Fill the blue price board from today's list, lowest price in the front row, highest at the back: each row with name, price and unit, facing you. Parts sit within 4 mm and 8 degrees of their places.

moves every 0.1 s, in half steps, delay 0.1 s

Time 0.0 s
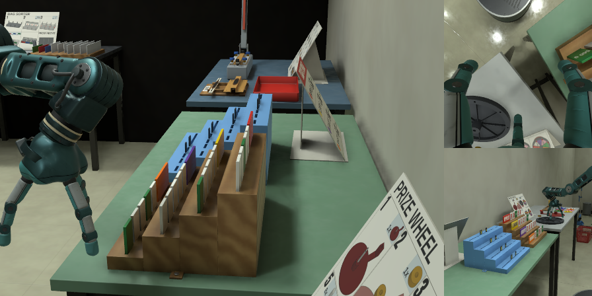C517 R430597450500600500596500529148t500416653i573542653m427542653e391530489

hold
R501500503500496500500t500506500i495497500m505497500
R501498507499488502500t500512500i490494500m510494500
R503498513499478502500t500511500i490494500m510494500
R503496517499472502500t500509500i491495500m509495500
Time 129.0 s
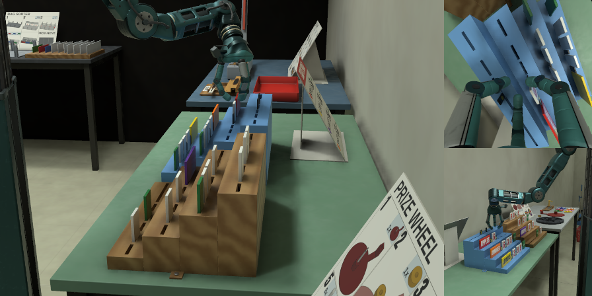C517 R507580623504598483461517591033t500475653i521512652m478513653e440531616

R504476390502500501500
R504478390504500502500
R506480391504500500500
R505482388504500500500
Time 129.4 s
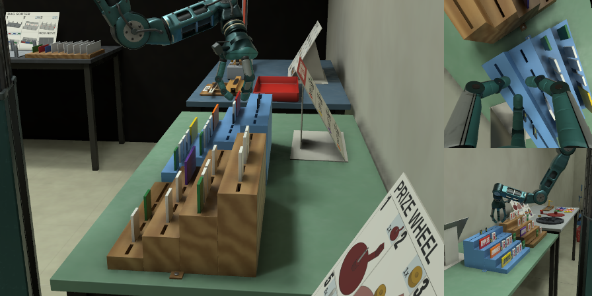C517 R508575601503599486461514591033t500475653i521512652m478513653e437535605

R505484388504500500500
R503486387506500501500
R502490389506500501500
R502494389506500501500
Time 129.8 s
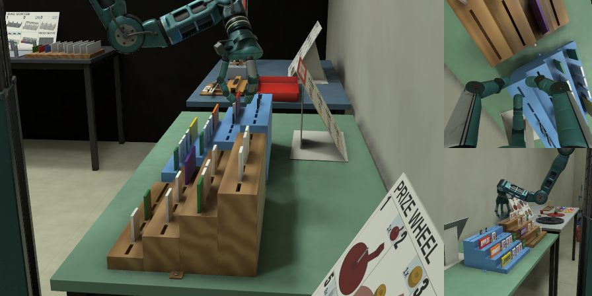C517 R509572577502600491461509591033t500475653i521512652m478513653e438535596

R502498389506500501500
R501498386506500501500
R501498386506502501500
R499500387506502501500
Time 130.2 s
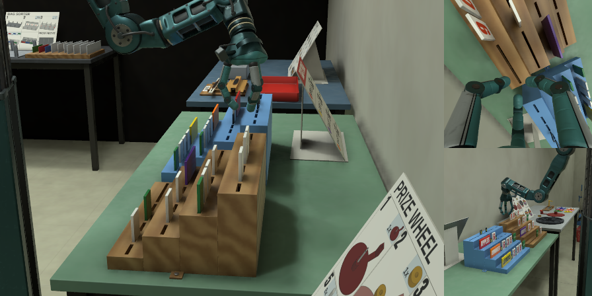C517 R509571554501600496461504592033t500475653i521512652m478513653e440533585

R501500388505500498500
R499500387505500498500
R496500388504500500500
R493502389504500500500
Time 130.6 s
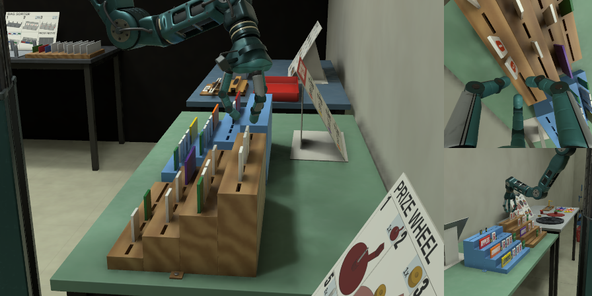C517 R509572531501600501461499592033t500475653i521512652m478513653e444528573

R492506388
R488508391503502499500
R485512396
R485514405
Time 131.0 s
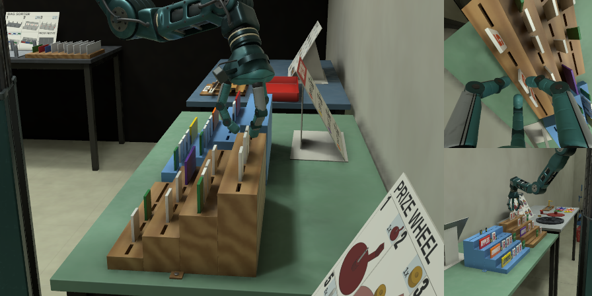C517 R507573508501600505462496592033t500475653i521512652m478513653e447520559

R487518424
R489520443
R493524470
R498524490
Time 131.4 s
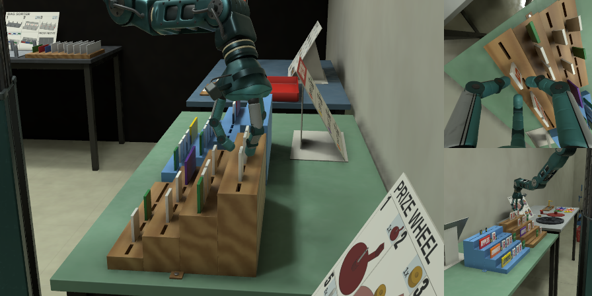C517 R504577493501600505462496592033t500475653i521512652m478513653e449513551

hold
R502504501500500500500
hold
R500500500
